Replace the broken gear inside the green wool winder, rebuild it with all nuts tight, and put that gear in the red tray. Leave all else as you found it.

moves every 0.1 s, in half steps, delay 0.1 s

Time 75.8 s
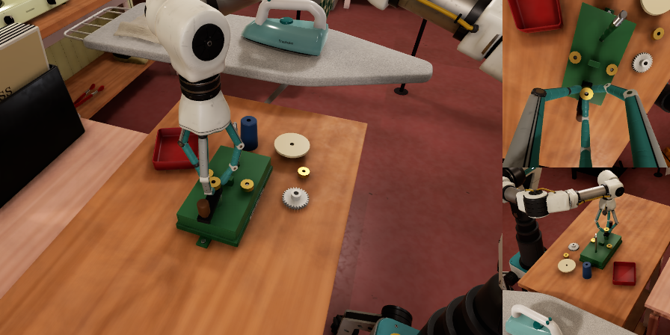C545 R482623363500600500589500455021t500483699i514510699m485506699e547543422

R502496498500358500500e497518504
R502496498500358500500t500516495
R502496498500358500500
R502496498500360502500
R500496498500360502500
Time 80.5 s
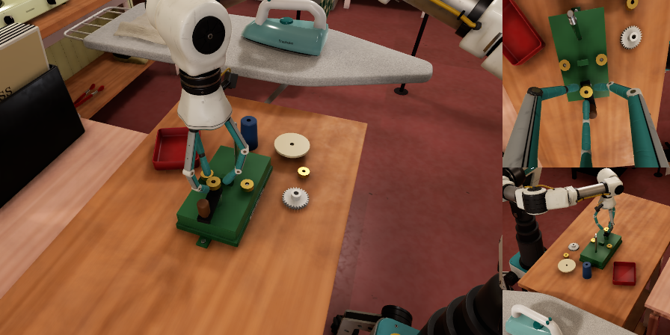C545 R482621363500600500548500412035t500477699i520512700m479512699e548540422

R500512498500520500500
R502508498500508500500
hold
hold
hold
Rt500505500i495497500m505497500
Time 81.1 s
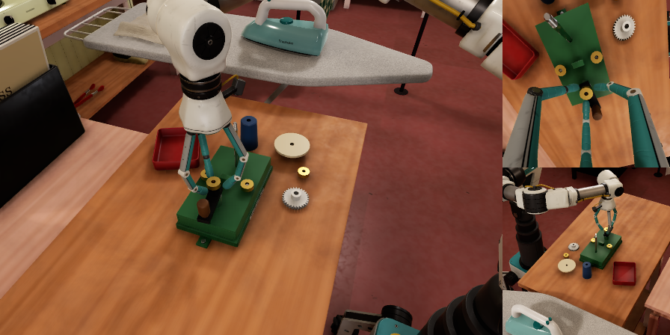C545 R482623363500600500535500406035t500477699i520512700m479512699e548540422

R501498496500496500500m509495500
R500498498500488500500t500505500i495497500m504498500
R500498498500472500500t500501500i495497500m504498500
R500498498502436500500t500506498i492495497m507496497
R501498496502402500500t500512496i486491494m515492494
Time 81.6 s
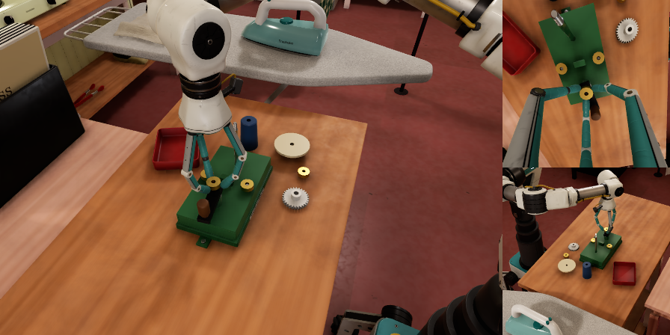C545 R482623363500600500544500410025t500481700i515510700m484509700e548540422

R501498496500378500500i486490494m516492494
R500498498500368500500
R502498498500366500500m515494495e499518506
R502498498500366500500i486489494
R502496498500366500500
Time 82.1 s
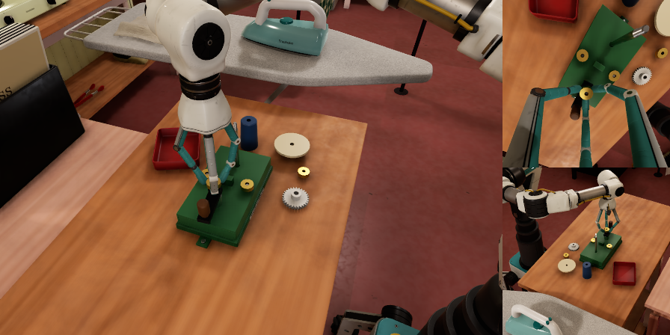C545 R482623363500600500597500477022t500482699i514510700m485507699e547544423

R500498498500364500500
R500498498500364500500t500512496m516494494
R500498498500364502500i485488493m517494494
R500496498500366502500e499514504
R500496498500366500500i485487493m518494493
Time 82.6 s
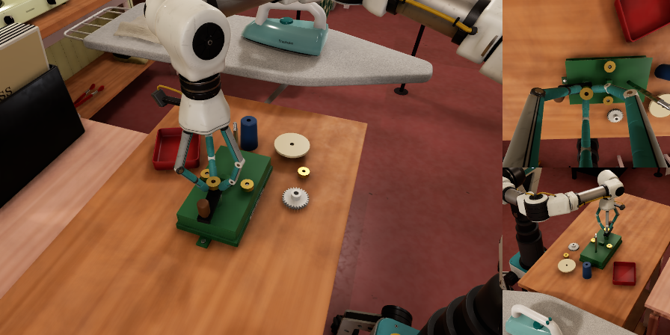C545 R482623362500600500573500569022t500483699i514510699m485507699e547548423

R500496498500366500500t500513496i484487493m520493493
R500498498500364500500t500515495i482486492m521492492
R500496498500364500500i481485491m522492492
R500496498500364500500
R500496498500364500500e500508502
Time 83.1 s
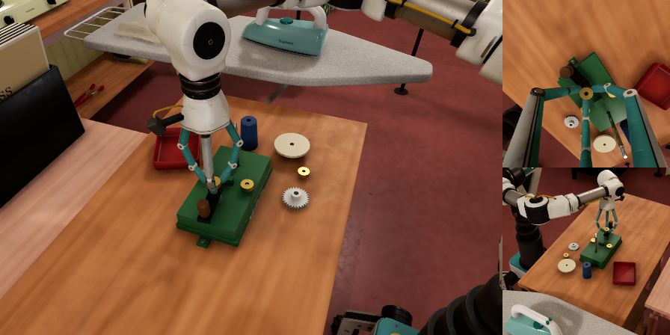C545 R482623363500600500483500599021t500483699i515509699m486507699e547551424

R500496498500366500500
R501496496500366500500
R501496496500366500500
R501496496500364500500
R501496496500368500500
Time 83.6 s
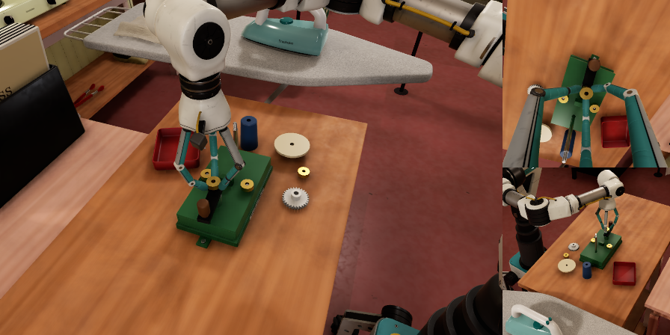C545 R482622363500600500409500541021t500483699i515509699m486507699e546552424

R501494496500392500500
R501494496500422500500
R501494496500454500500i479487491m520491492
R501494496500474500500t500509497i483494494m512492495
R501496496500488500500i482495494m511491495
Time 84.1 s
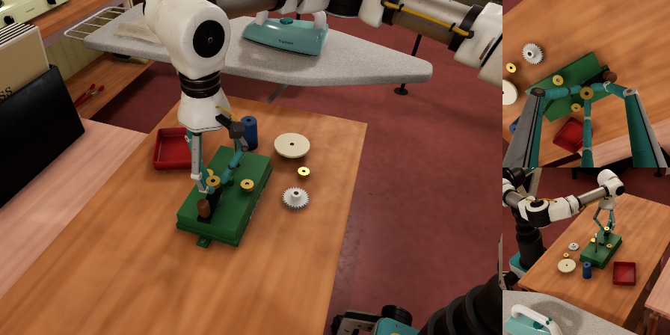C545 R482622363500600500402500478021t500483698i517506699m488510699e546554424

Rm511490495
hold
hold
R503484496i486492495m515494495
R505472495500502500500
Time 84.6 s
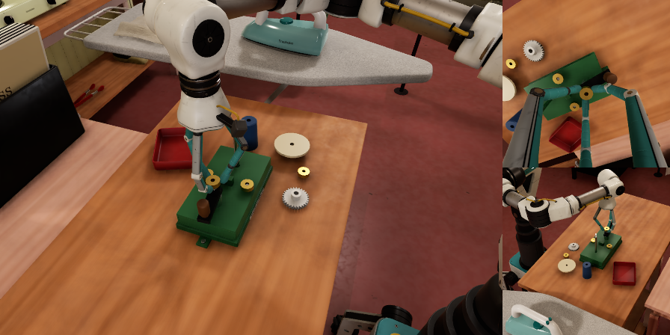C545 R482622363500600500403500474022t500482698i514510699m485507699e546554424

R516466488500512500500
R529474478500524500500t500509498i486490495e506482503
R550496463500536500500e509486507
R566520449500542500500e505502507
R581544439500544500500i486491495m514495496e503514507
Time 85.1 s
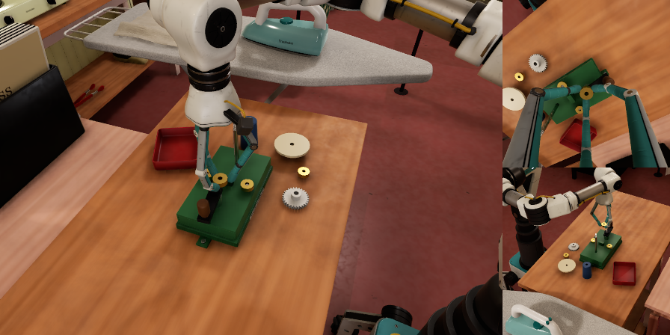C545 R487618359500600500401500489022t500482699i515509699m486508699e547551424

R586560435500544498500
R584572435500546498500
R579578439500546500500
R570582447500546500500i485492495m513493495
R559578456498544500500
